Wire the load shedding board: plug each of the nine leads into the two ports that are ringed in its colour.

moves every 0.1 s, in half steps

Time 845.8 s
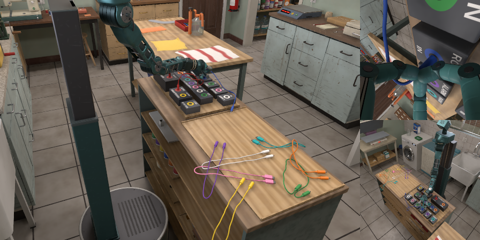C532 R540689674539565565409539516000t500491637i505503634m491505638e466639587

hold
Rt500512492i491495493m515491488
Rt500511492i492495493
hold
Rt500509493i493496494m513493489
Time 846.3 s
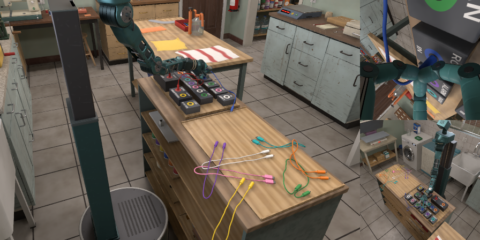C532 R540689674539565565409539516000t500491638i505503634m491505638e466639587

Rt500501496i501500498m504498494
R500498500t500492498i509505501m495503497
R500496500t500489500i512507502m491505498
R500492500t500489501m490506500
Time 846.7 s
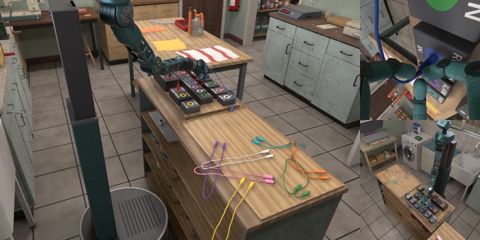C532 R540688674539565565409539516015t500483636i513508635m486508635e466639587

R500490500t500492501m493504501
R500488500t500495500m497501501
R499486497t500500499
R497476492
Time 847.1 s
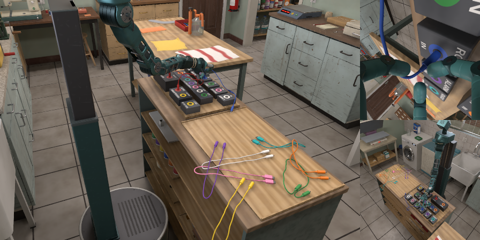C532 R540685673539565565409539517025t500478636i517510636m482510637e465640586

R492464486t500502500
R488448480
R484436475
R487446478t500501500
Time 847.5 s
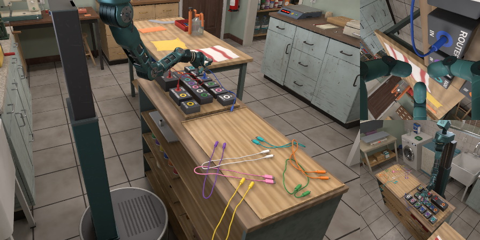C532 R537673669539565565409539517024t500479636i517510636m482510637e462644580

R494474489
hold
hold
hold
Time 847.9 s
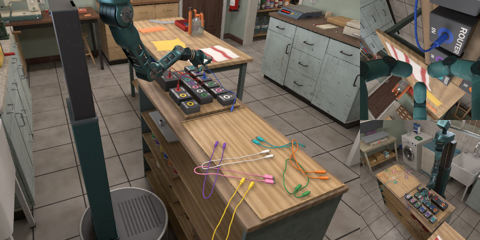C532 R537672668539565565409539516024t500480636i517510636m482510637e461645579

hold
R502478490502496488500t500497500i503502500m498501500
R505460481504490478500
R512472464496480466500
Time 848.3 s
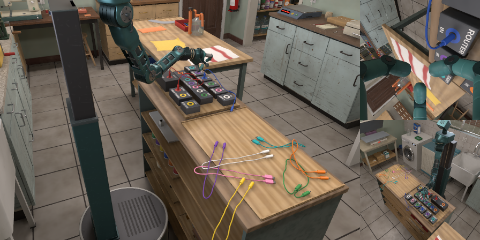C532 R538666666543560568413549512028t500477636i519511636m481511637e460646576

R518492449487474456500
R518504447482470452500
R519508450478470451500
R518508453478470451500
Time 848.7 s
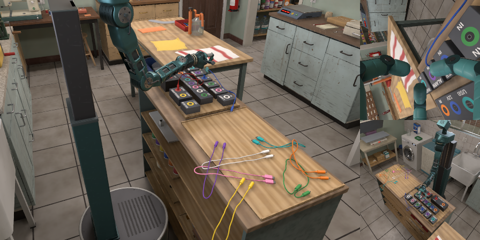C532 R542667654548554569437576485030t500477636i520512636m480511637e457650566

R517508457476470452500
R515504461476470452500
R515504461476472452500
R515502461476472452500
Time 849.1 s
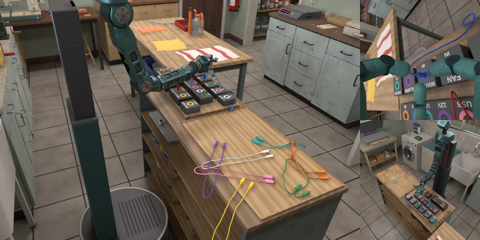C532 R545668646551549570468587462030t500477636i520512636m480511637e457651560

R514500465476472452500
R513502466473472453500
R515502467473472453500
R515502467473472453500
